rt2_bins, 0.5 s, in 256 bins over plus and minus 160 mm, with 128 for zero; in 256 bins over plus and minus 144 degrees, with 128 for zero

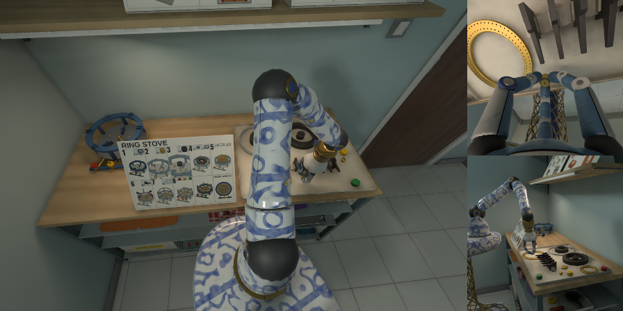R 275 -359 878, 12 5 -99, -93 -35 -13, 14, tips 0 -14 146, 12 8 146, -14 8 147. Base. Camera 7 116 1599, 55 -28 -79, -46 -89 0

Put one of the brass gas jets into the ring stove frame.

0 190 146 134 124 128 153 254 128 129 127 126 127 127 130 127 127 128 128 128
